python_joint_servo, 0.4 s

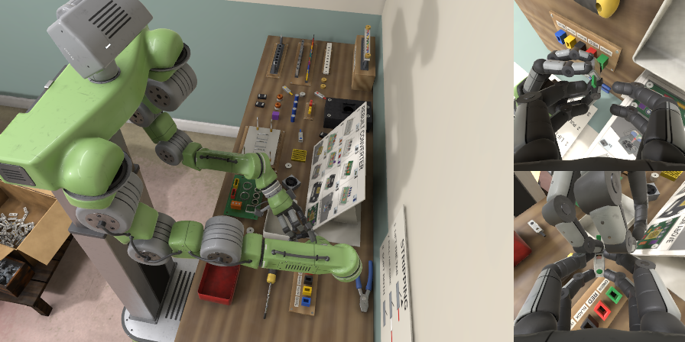R joints -6 20 62 2 92 -141 24, 491 -12 918, -47 52 -72, 74 67 0, 10, tips 18 -13 146, 18 13 146, -18 13 146, -18 -13 146. L joints -15 -44 59 93 37 -68 -46, 499 21 939, 66 -44 -61, 0 81 -59, 31, tips 18 24 131, 18 -24 131, -18 -24 131, -18 24 130. Torso joints 725. Base. Camera 472 -605 1990, -11 62 -78, 98 18 0
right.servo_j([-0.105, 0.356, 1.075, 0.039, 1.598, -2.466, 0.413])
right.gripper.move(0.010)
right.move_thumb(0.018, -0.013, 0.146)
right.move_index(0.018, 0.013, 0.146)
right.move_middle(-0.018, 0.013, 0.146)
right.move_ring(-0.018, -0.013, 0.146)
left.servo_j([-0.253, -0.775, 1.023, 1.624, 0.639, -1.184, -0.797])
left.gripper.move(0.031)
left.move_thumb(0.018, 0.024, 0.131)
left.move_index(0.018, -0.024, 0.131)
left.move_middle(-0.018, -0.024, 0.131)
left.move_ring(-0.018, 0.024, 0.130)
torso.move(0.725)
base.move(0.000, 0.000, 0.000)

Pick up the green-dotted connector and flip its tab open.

right.gripper.move(0.000)
right.move_thumb(0.018, 0.010, 0.133)
right.move_index(0.018, -0.020, 0.126)
right.move_middle(-0.018, -0.020, 0.126)
right.move_ring(-0.018, 0.020, 0.126)
left.servo_j([-0.254, -0.761, 0.988, 1.603, 0.637, -1.132, -0.828])
left.gripper.move(0.032)
left.move_thumb(0.018, 0.024, 0.130)
